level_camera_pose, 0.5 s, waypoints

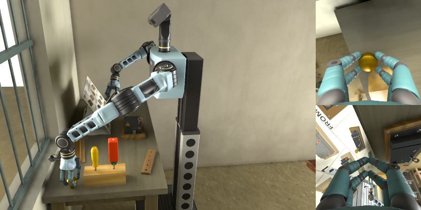R -299 670 1597, -9 82 -56, 99 0 -15, 0, tips 18 -6 131, 19 7 130, -19 5 130, -19 -8 131. L -374 788 919, 0 100 0, 8 0 100, 28, tips 19 21 131, 19 -23 131, -19 -23 131, -19 22 131. Base. Camera 830, 1 40 92, 100 -2 0
R425668649491582444599500485000t500500500i500500500m500500500r500500500 L407697480500600500508500600028t500500500i500500500m500500500r500500500 B500500500

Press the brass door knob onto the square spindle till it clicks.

Rt500502499i500496498m500496499r500503498 L407690482500600500508500600013t500491498i500516495m500515495r500484494
